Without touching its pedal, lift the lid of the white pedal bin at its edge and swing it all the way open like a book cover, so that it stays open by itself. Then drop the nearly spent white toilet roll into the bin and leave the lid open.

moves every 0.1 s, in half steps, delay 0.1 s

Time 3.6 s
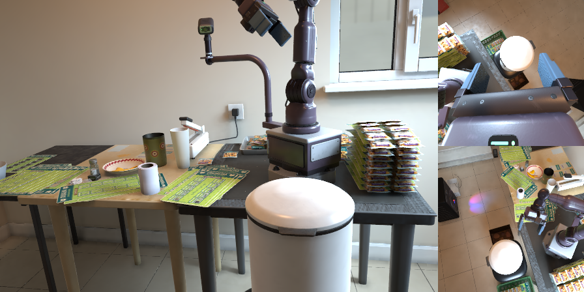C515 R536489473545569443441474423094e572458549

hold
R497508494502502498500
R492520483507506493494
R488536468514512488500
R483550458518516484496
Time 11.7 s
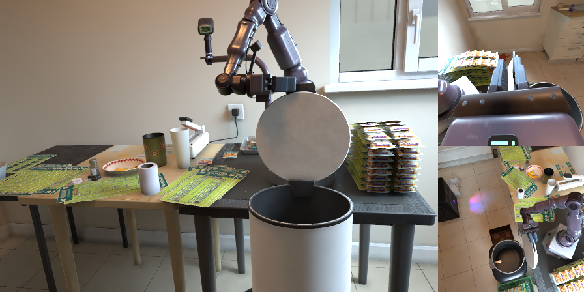C515 R548521480597505475476487404016e535465532

hold
R481488508501498504540
R458478515505500511540
R433480524506510515540
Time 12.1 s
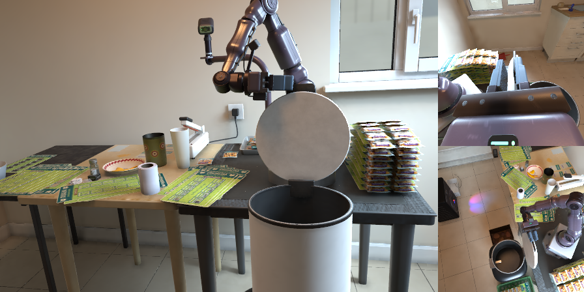C515 R545519481597507476477487404029e536464533

R417490532506522517540
R421508537506530515536
R431524536509534511500
R437534535507536507500
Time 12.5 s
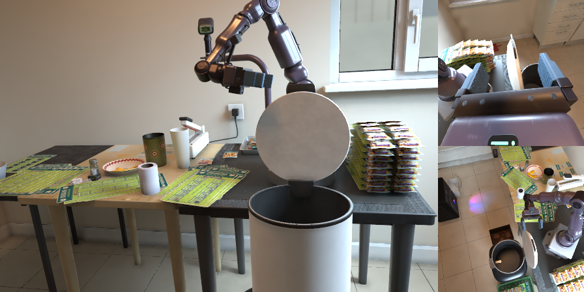C515 R529519488590520460462488408094e537463537

R439536535507538507500
R439536535507538507500
R437536535507538507500
R437536537509538505500
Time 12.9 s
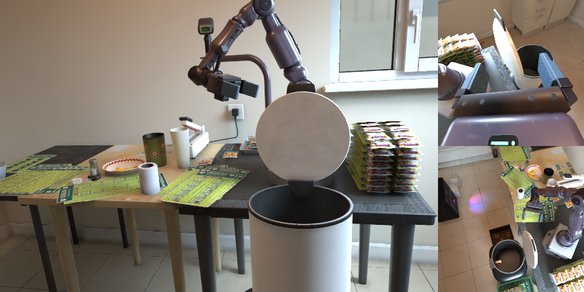C515 R516527496574526438438490422094e535464541

R437534537509538505500
R439534537509536505500
R439534537510536503500
R437534537510538503500
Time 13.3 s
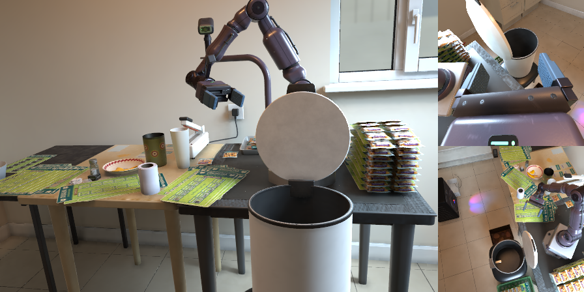C515 R502534504553533422419492441094e531466545

R437536539510538503500
R437536539510538501500
R437534539510538501500
R437534539510536501500
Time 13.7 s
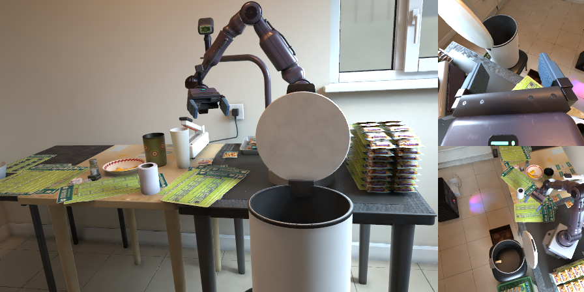C515 R488542512529540413406495466094e527468548

R437534541510536499500
R439534541510538499500
R439534541510538499500
R439536539510538499500
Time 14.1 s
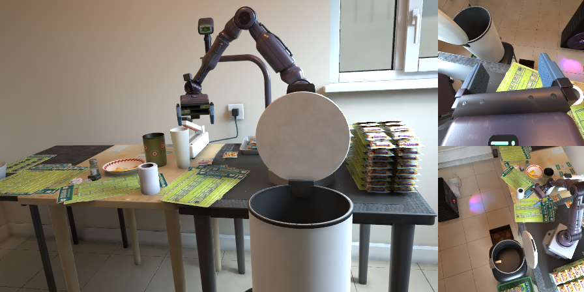C515 R475549521505546411400497493094e523471552

R439538537508538499500
R441538535508538497500
R445540536509538495500
R447540534508538497500
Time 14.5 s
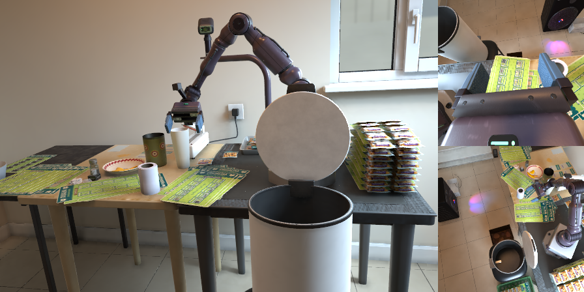C515 R462557529482552417402498521094e519475554

R448542532508538497500
R450544528509538495500
R455546525507538495500
R457550519506538497500
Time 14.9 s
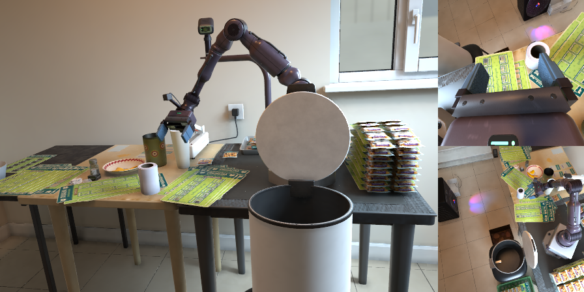C515 R451567536461558428412500547094e514479555

R460552515506538497500
R465554510505538495500
R471556505505536495500
R482550500502530496500
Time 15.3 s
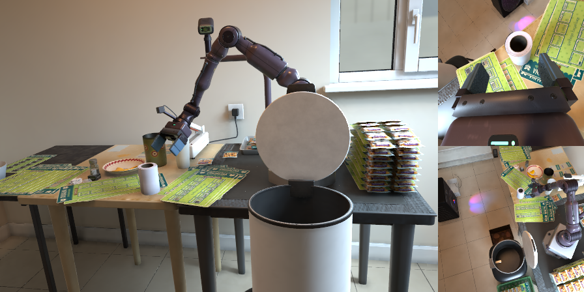C515 R443578539445562444429501570094e509484555

R490538499502522498500
R494520497502512500500
hold
hold
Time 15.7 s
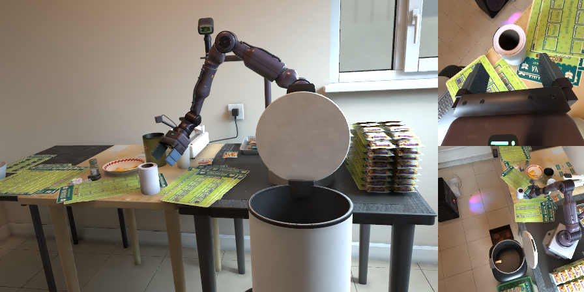C515 R440585539439563453439500579094e506488554

R500500500
R498502500
R487508492
R476516483
R467526476
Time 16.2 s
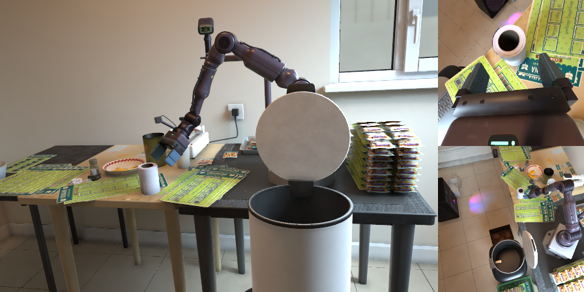C515 R439586538439563453439500579094e505489554

R461530475
R465530476
R470528478
R476524481
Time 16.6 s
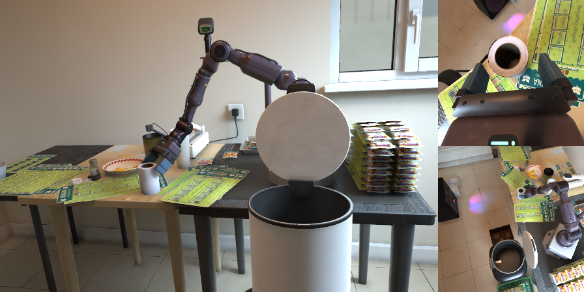C515 R432592533439563453439500579094e500497551

R482518486
R491510493
hold
hold
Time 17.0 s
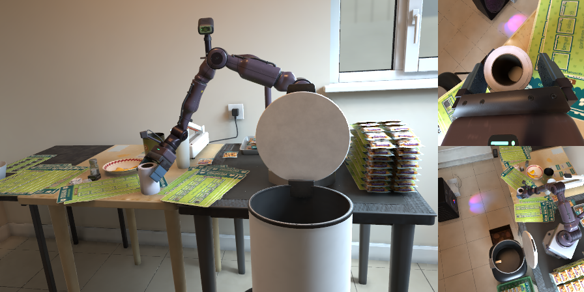C515 R428596530439563453439500579094e497501550

R500500500500500500460
R500500500500500500460
R500500500500500500460
R500500502500500500460
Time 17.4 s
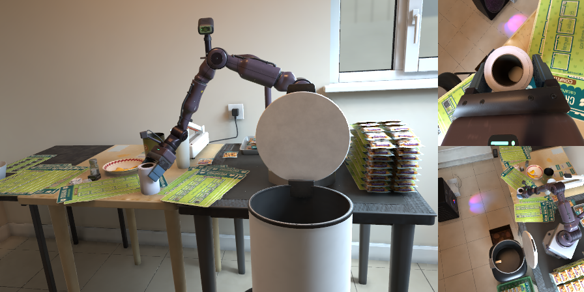C515 R428596530439563453439500579065e497502550

R500498500500500498490
R502486498500500498490
R504468497500500500490
R507450495500500502490
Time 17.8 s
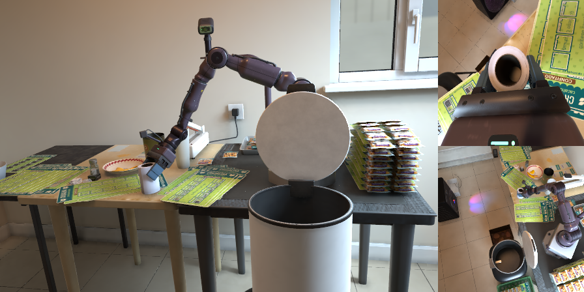C515 R428595530439564453439500579054e498500550

R507438493500500500490
R507438493500500500490
R507446493500500500490
R505468495
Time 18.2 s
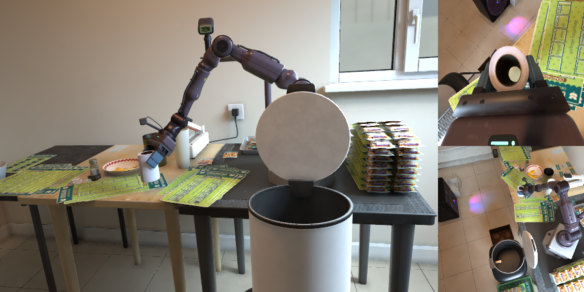C515 R429583529439564453439500579052e503491549

hold
R500498500
hold
R502498496500498500500
R521492474500488500500
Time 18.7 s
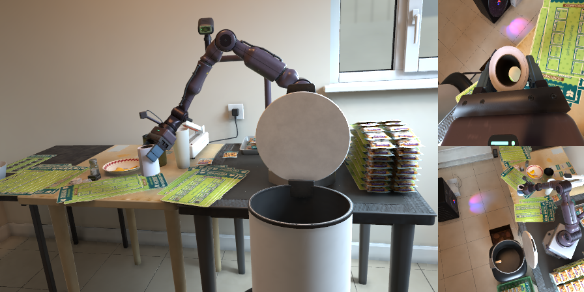C515 R430579528439564453439500579052e505488549

R541484449500478500500
R557478428500472498500
R569474418500468498500
R573472416500466500500
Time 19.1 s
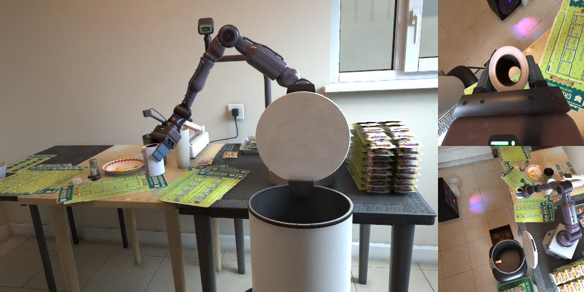C515 R438576518446564445429500570052e508484546

R573474414500464500500
R573476416502464498500
R575476416502464498500
R577476417500464500500
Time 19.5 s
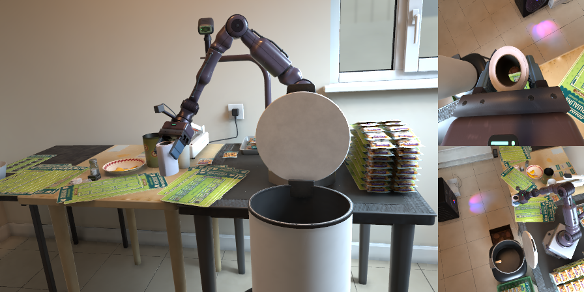C515 R454570500462565434413500549052e515477541

R578478419500464500500
R578480419500464500500
R580480421500464498500
R582482423500464498500
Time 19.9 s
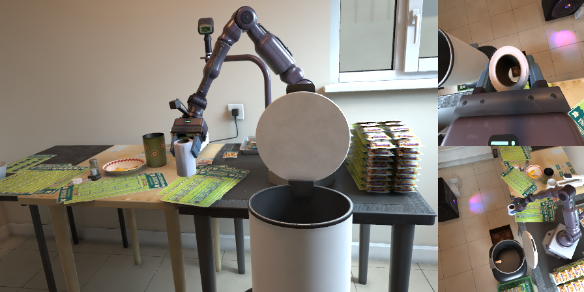C515 R470565482481565426403500525052e520473536

R582484423502466500500
R584486426502466500500
R585488428500464500500
R587490430500466500500
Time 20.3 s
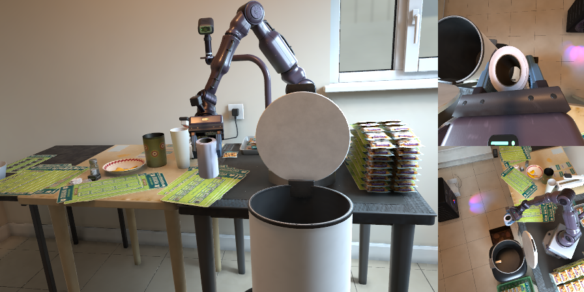C515 R488562466501566425400500499052e525470530

R589494432500466500500
R591496433500466500500
R591498435500466500500
R590508437502464500500
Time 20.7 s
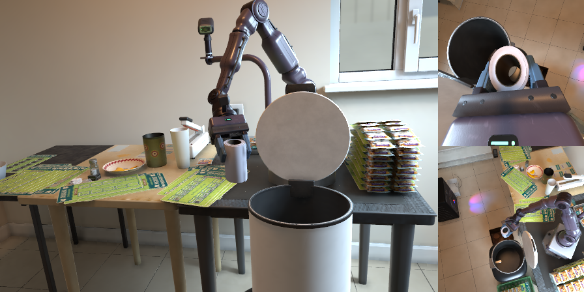C515 R508560451520566428404500473052e528470524

R584522438502464500500
R571546448500470500500
R553564460500474500500
R533564474500482500500
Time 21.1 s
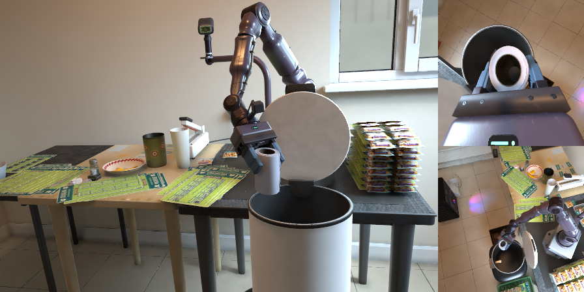C515 R525565438538567436414500449052e526475513

R518552486500488500500
R507528495
hold
R498500500
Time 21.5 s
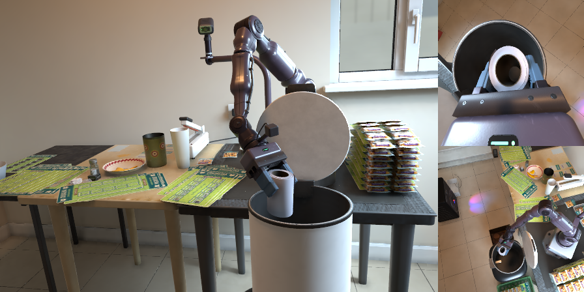C515 R531576434544567440420500441052e521484507

hold
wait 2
R500500500500500500533
hold
hold
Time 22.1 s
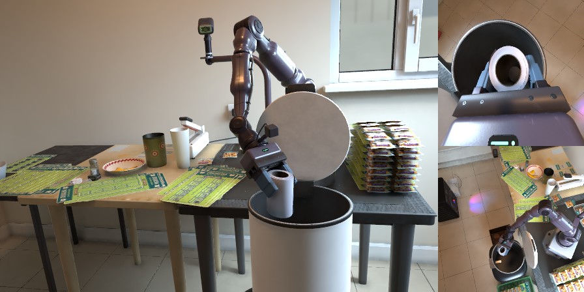C515 R530576434544567440419500441058e521484507

hold
R498490504
R493470509
R488448517500500500504
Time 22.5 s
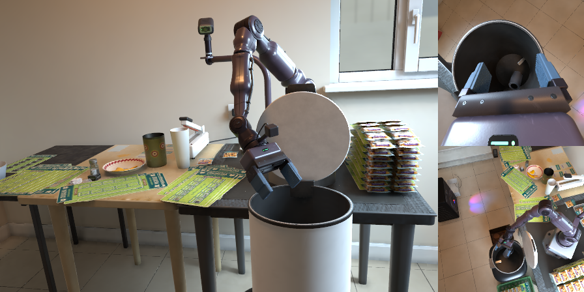C515 R530575434544567440419500441085e521483507

R485428522
R483414526500500500503
R481410526
R481420524
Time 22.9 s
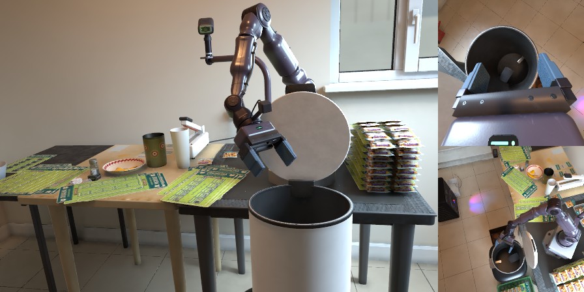C515 R527561438544567440419500441092e529473514

R486436518
R492458513
R497482506
hold
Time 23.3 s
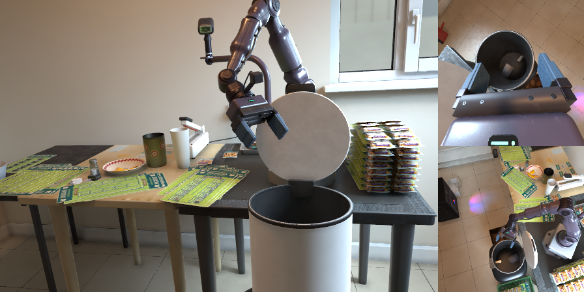C515 R524547443543567440419500441092e536467520

hold
hold
hold
hold
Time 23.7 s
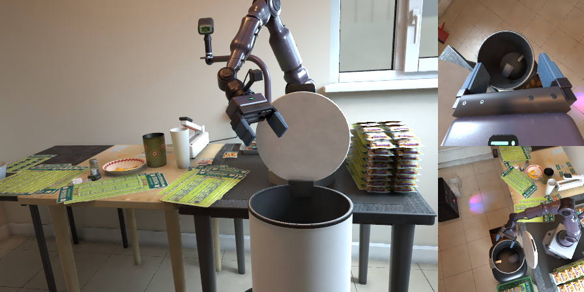C515 R524546443544567440419500441092e536467521

hold
hold
hold
hold
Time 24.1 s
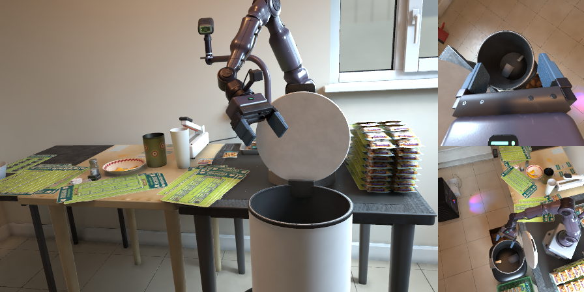C515 R524546443544567440419500441092e536467521

hold
hold
hold
hold
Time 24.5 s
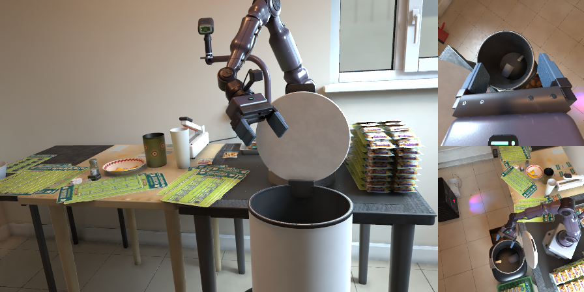C515 R524546443544567440419500441092e536467521

done
